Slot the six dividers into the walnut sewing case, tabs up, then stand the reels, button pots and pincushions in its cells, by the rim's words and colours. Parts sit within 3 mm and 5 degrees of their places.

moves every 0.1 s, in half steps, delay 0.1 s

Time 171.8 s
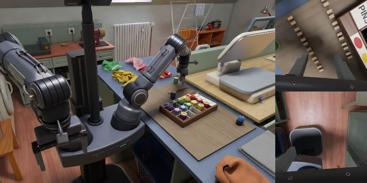C530 R453617351500600500416500446110e397553405 L592660572508600499499500400054e557572506

L492500608502488494500
L492502604500490494500
L492506591500492494500
L495508573502492494500
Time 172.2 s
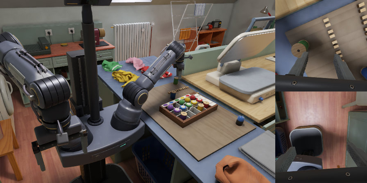C530 R453617351500600500416500446110e397553405 L591661596511599500507499400054e559587523

L497508548
L497510525
L499506508
hold
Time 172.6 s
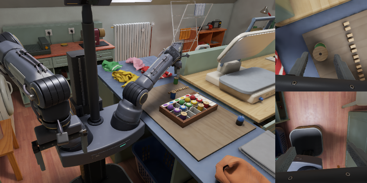C530 R453617351500600500416500446110e397553405 L590663607513599501510499401054e557596533

hold
hold
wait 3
L499496497
hold
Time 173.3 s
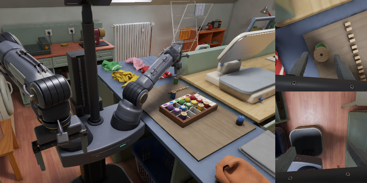C530 R453617351500600500416500446110e397553405 L590663607514599501510500401054e557596533

hold
hold
L498514499
L498532499
L499538497
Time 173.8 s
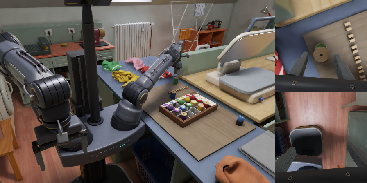C530 R453617351500600500416500446110e397553405 L590664607514599501510500401054e557596533

L499534497
L498524499
L498516499
hold
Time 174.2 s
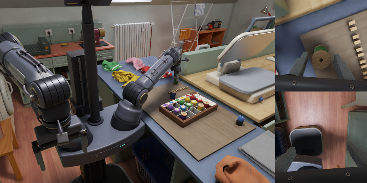C530 R453617351500600500416500446110e397553405 L590672607514599501510500401054e558599533

hold
L498498499500498500476
hold
hold
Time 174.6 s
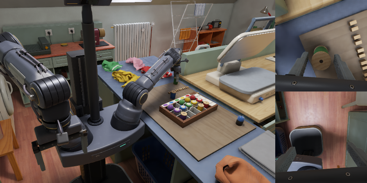C530 R453617351500600500416500446110e397553405 L590673607514599501511500401054e558599534

hold
hold
hold
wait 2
L497476497
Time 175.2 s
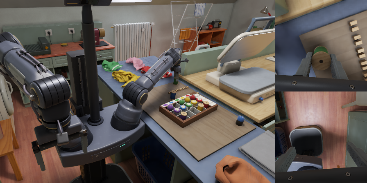C530 R453617351500600500416500446110e397553405 L590673607513599501511500401036e558599534

L498450495
L500426483501502498500
L502414465500506500500
L503420439500510500500
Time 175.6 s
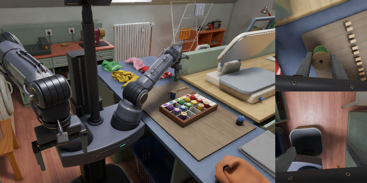C530 R453617351500600500416500446110e397553405 L590664606514599501511500401036e557594531

L504438419500512500500
L507460405500512500500
L507480400499514502500
L507490394499514502500e485438424
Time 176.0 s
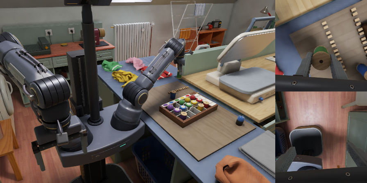C530 R453617351500600500416500446110e397553405 L592651590514599501503500400036e557578517

L506496396500514500500e478444432
L508498396500514500500
L508498398499514502500
L508498396498514499500
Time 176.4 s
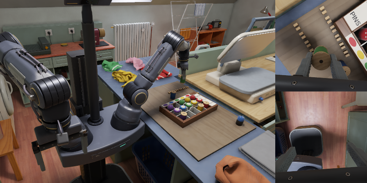C530 R453617351500600500416500446110e397552405 L594650567514599500492501400036e551565502

L507498394498514499500
L506498396500514500500
L507498394500516500500
L508498398497514501500
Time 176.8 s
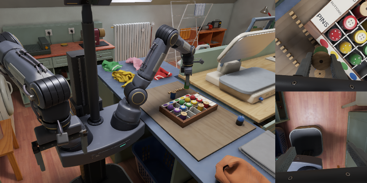C530 R453617351500600500416500446110e397552405 L596650544514599498481501402036e540557494

L508498396497514501500
L508498396500514500500
L506500396500514500500
L507504400500514500500
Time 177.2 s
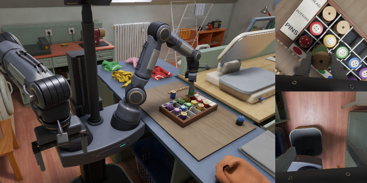C530 R453617351500600500416500446110e397552405 L598650521513599496471500404036e530552492

L507510407498514499500
L505516423498510499500
L504520444500508500500
L501520468
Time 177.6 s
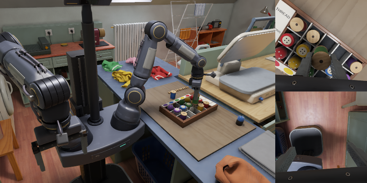C530 R453617351500600500416500446110e397552405 L599652502513599495462500408036e527552493

L500518489
L499510497
hold
hold
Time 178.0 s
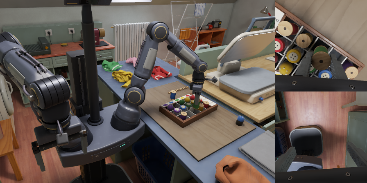C530 R453617351500600500416500446110e397552405 L600656497513599495460500408036e529552492

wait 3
L499498504
hold
L499500504
hold
